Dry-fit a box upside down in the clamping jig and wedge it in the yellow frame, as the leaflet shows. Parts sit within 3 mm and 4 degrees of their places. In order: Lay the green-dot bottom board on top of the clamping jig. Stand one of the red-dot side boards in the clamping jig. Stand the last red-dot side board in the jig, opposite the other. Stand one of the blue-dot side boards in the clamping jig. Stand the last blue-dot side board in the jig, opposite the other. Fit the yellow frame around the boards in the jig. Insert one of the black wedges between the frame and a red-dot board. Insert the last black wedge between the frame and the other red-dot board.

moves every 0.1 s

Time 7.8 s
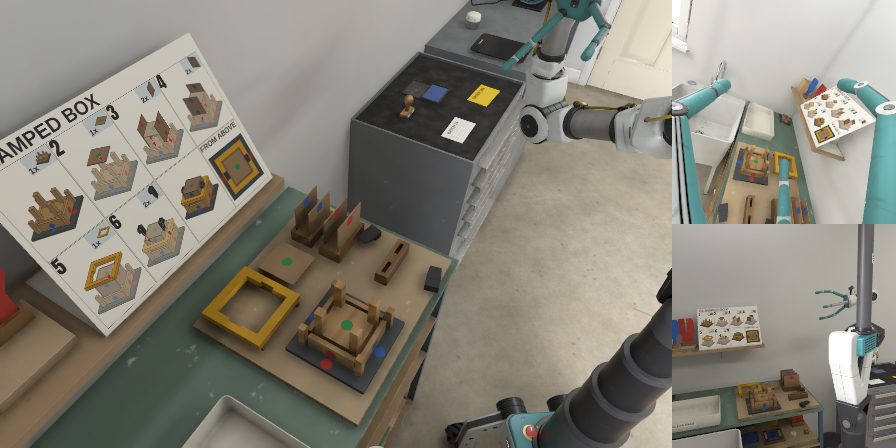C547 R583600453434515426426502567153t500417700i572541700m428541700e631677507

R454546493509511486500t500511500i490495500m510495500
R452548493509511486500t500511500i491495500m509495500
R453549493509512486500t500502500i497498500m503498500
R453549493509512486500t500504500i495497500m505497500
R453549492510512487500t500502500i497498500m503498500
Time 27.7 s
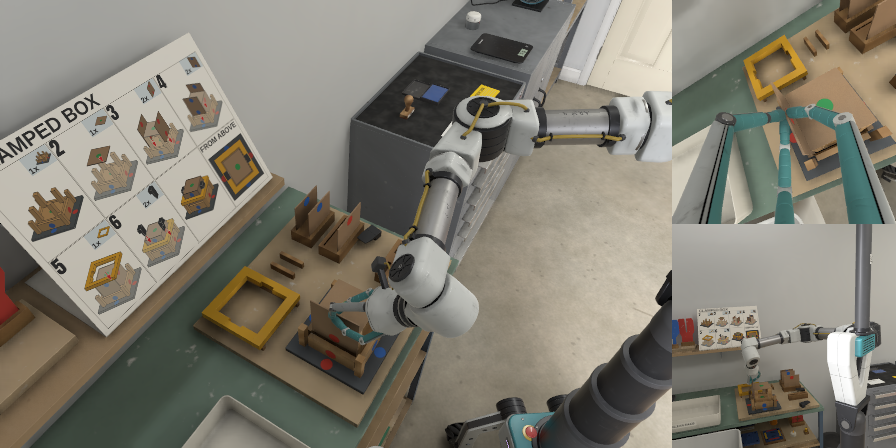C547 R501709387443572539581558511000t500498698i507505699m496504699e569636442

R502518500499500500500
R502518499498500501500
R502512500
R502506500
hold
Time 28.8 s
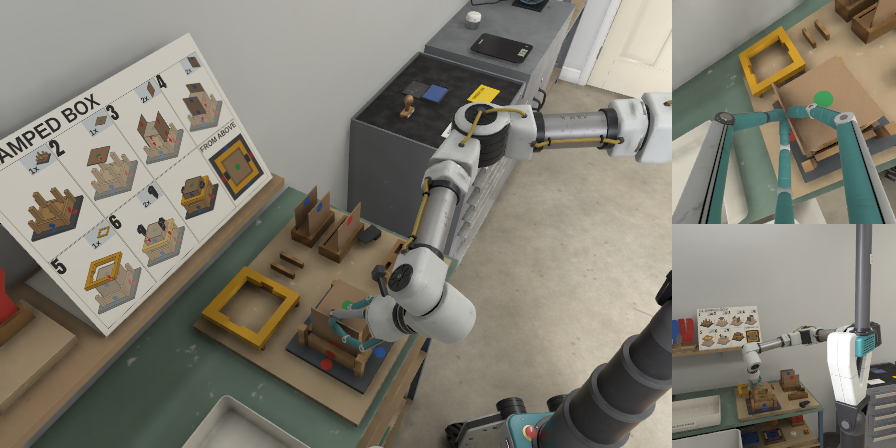C547 R501715388442572538580559510002t500496699i509506700m494505699e569640443

R501486502t500499500i501500500m499501500
R500478508498498499500t500498500i501501500m499501500
R499471524494494498500t500493500i504502500m496502500
R497470542490490497500t500485500i509505500m490505500
R496475560487487496500t500483501i512507500m487508500
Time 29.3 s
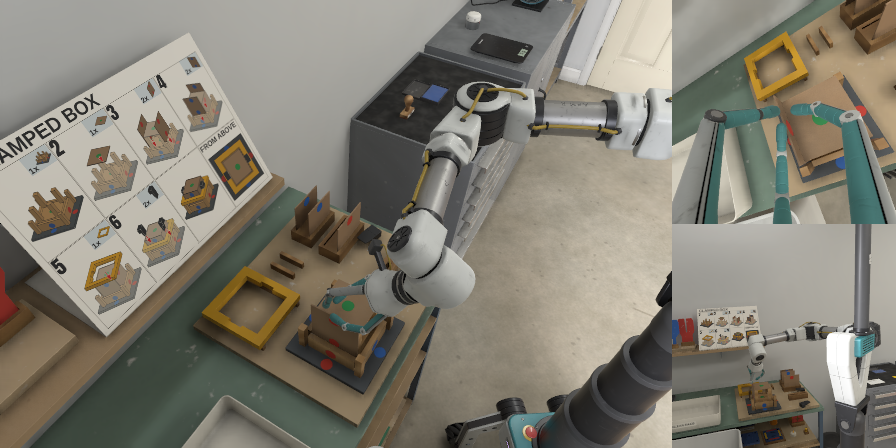C547 R500707394442576529581558512028t500483699i516510700m475507701e571635454

R495481571486486496500i508504500m493509499
R495486579487486496500i502501500m507504497
R496489582488487496500m526501496
R497489578486486497500m511499499e557499579
R497490573486485497500e559499569
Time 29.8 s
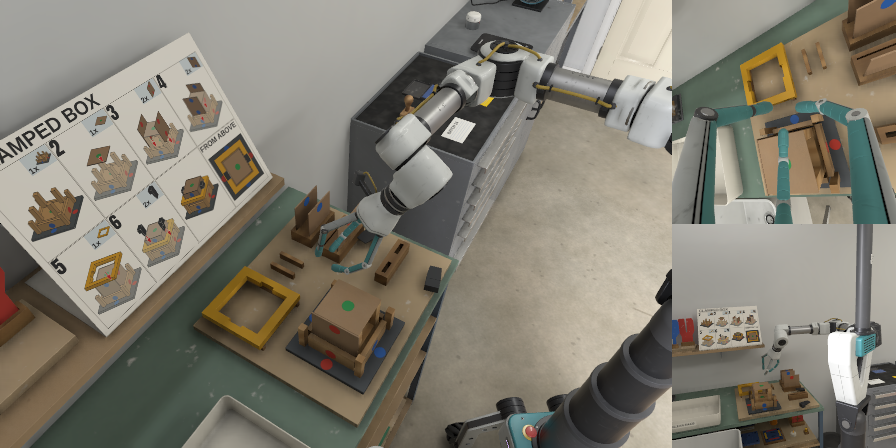C547 R498702424443582502581556517036t500476700i521512700m478513699e589634491

R499490572485484497500m502500501
R503490572484484497500
R509492573483483498500
R514496573482483498500
R519503571482483499500
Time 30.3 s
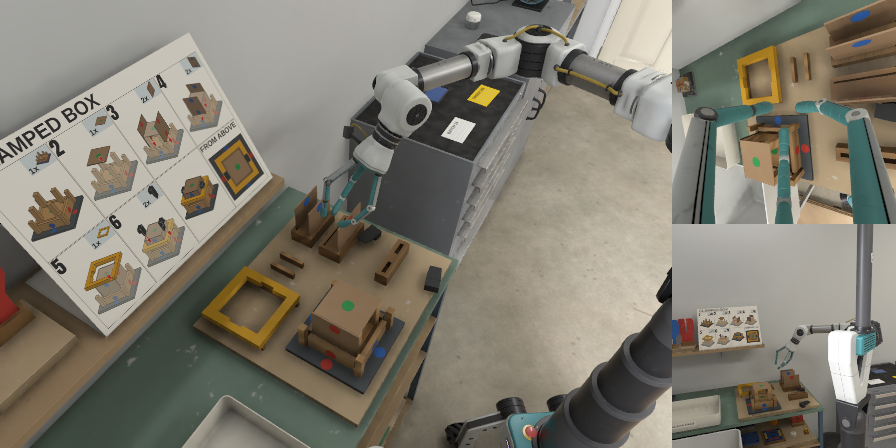C547 R501701451451582471580556523036t500476700i521512700m479513700e613635513

R522511566482483499500
R522526556483483499500
R520538544484484500500
R514545528486487500500
R509544515489490501500
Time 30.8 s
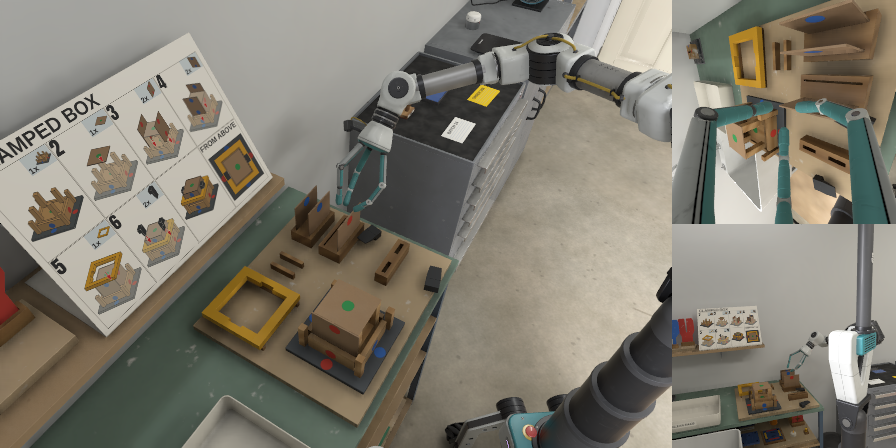C547 R509713470462573444576560526036t500476700i521512700m479512700e626643519

R506538505
R504531500
R503519498
R502509497500500500500
hold
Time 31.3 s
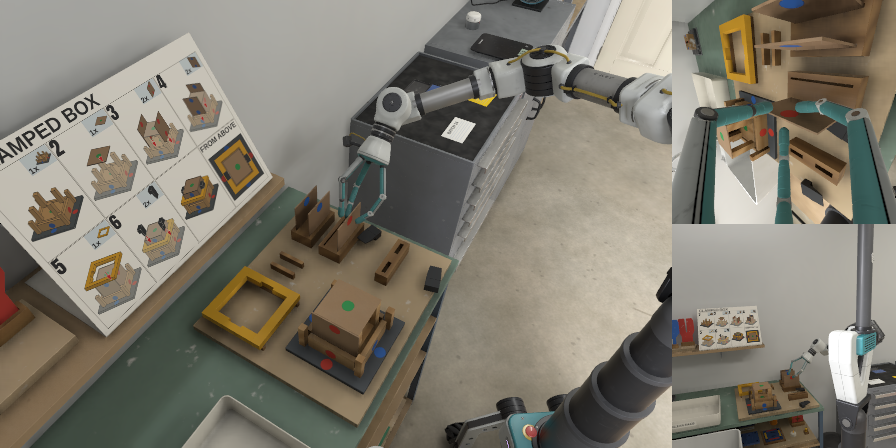C547 R511723470463570439574562526036t500476700i521512700m479512700e625649517

hold
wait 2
Rt500505500i496497500m504497500
hold
Rt500506500i496497500m504497500
Rt500505500i495497500m505498500
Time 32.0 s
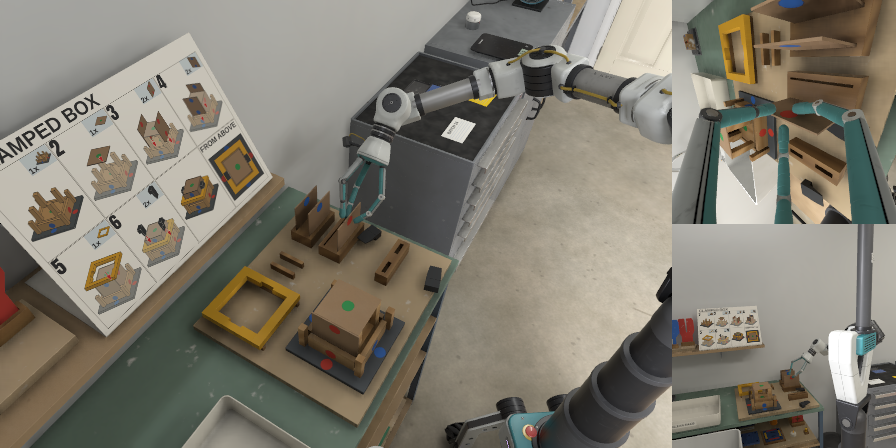C547 R510723470463571439574561526026t500481700i517510700m483510699e625649517

Rt500505500m505498500
Rt500505500i495497500m505498500
Rt500505500i495497500m504497500
Rt500505500i495497500m504497500
Rt500505500i495497500m504497500
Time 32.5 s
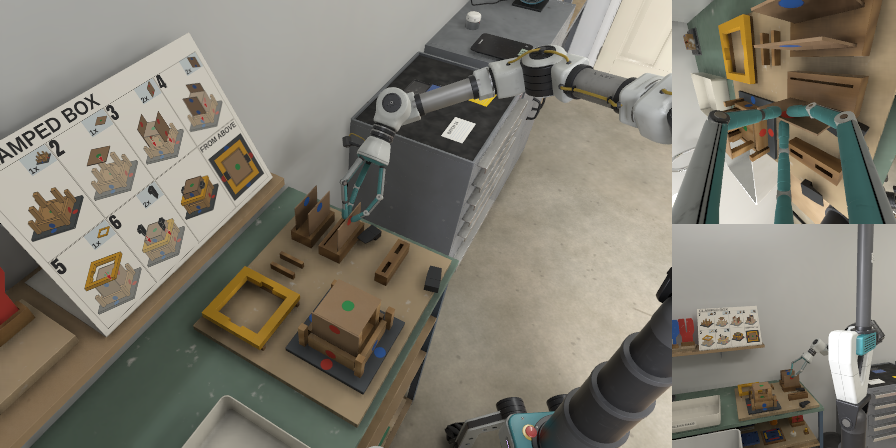C547 R510723470463571439574561526008t500490700i509505700m490506700e625649517

Rt500505500i495497500m504498500
Rt500506500i495497500m501500500
Rt500505498i494497497m507496497
Rt500514494i482490491m520489491
Rt500523488i471483483m531482483
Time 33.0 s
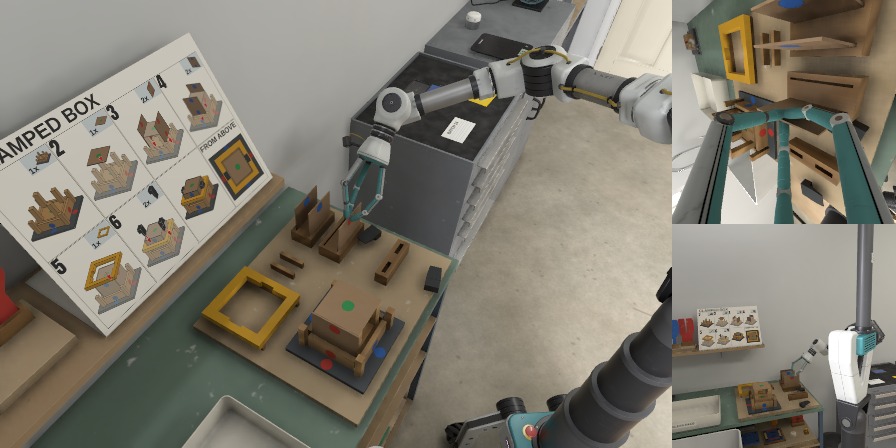C547 R510723470463571439574561526000t500496699i504502699m493504699e625649517

R501491499t500525487i468482481m533480481
R501478499t500525488i468481481m533480481
R501461498500501500500
R502447496501504500500
R503445493501509499500
